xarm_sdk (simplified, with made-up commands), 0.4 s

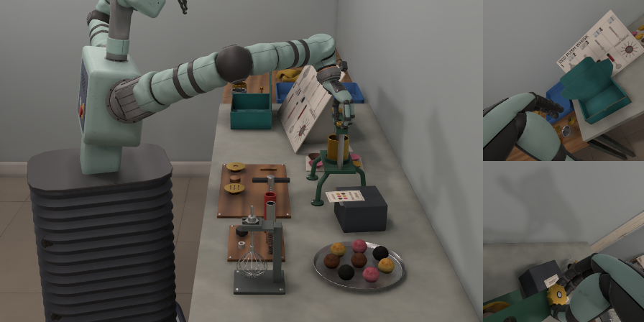R 599 -399 219, 0 1 -100, 18 -98 -1, 19, tips 6 24 103, 18 57 105, 3 55 104. L 294 399 390, 0 0 -100, -100 0 0, 81, tips 13 10 103, 18 -89 104, 3 -90 105. Base. Camera -130 -1968 827, 25 89 -39, 96 -28 -1
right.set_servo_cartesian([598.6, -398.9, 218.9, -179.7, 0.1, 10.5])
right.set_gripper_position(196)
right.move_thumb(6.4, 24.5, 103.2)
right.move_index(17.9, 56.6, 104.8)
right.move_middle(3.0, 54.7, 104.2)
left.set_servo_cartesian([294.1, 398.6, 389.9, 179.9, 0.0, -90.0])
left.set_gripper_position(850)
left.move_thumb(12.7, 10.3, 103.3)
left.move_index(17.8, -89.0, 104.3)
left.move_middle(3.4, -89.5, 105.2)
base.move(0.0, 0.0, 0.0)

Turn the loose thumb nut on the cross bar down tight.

right.set_servo_cartesian([599.0, -398.5, 220.3, -179.6, 0.1, -2.1])
right.set_gripper_position(31)
right.move_thumb(18.9, 52.7, 90.9)
right.move_index(16.7, 36.6, 97.2)
right.move_middle(4.3, 46.5, 101.2)
left.set_servo_cartesian([293.7, 398.6, 390.0, 179.9, -0.1, -90.0])
